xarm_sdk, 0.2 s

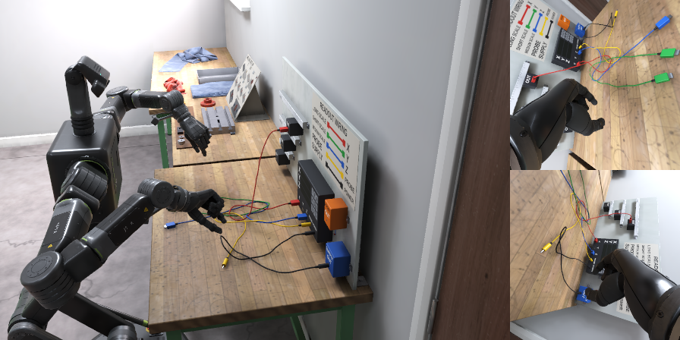R 377 -327 193, 67 -24 -71, 34 94 0, 19, tips 15 23 124, 15 71 125, 7 43 74, -10 40 66, -22 39 59. L 361 266 154, 26 13 -96, -49 87 -2, 19, tips 15 -23 125, 15 -71 126, 7 -44 74, -10 -40 66, -22 -39 59. Base. Camera 305 -1442 908, 14 89 -44, 99 -17 -3
right.set_servo_cartesian([377.4, -326.7, 192.9, 179.9, 45.1, 160.2])
right.set_gripper_position(168)
right.move_thumb(15.2, 23.3, 123.9)
right.move_index(15.0, 71.4, 125.4)
right.move_middle(6.5, 43.3, 73.9)
right.move_ring(-9.9, 40.2, 65.8)
right.move_little(-21.7, 39.2, 59.1)
left.set_servo_cartesian([361.2, 265.5, 154.3, -178.8, 16.8, -150.5])
left.set_gripper_position(167)
left.move_thumb(14.6, -23.1, 124.5)
left.move_index(14.6, -70.5, 126.0)
left.move_middle(6.6, -43.5, 74.1)
left.move_ring(-9.7, -40.1, 65.8)
left.move_little(-21.6, -38.9, 59.3)
base.move(0.0, 0.0, 0.0)

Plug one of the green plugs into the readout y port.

right.set_servo_cartesian([377.8, -326.7, 192.8, 179.8, 45.1, 160.2])
right.set_gripper_position(174)
right.move_thumb(15.3, 23.3, 124.0)
right.move_index(15.0, 71.2, 125.4)
right.move_middle(6.5, 43.4, 73.6)
right.move_little(-21.4, 38.9, 58.3)
left.set_servo_cartesian([347.4, 236.1, 138.4, -184.2, 3.7, -144.9])
left.move_thumb(14.8, -23.5, 124.5)
left.move_index(14.4, -70.1, 125.9)
left.move_middle(6.6, -43.5, 74.2)
left.move_ring(-9.8, -40.0, 66.1)
left.move_little(-21.5, -38.9, 59.3)
base.move(-0.1, -0.1, 0.0)
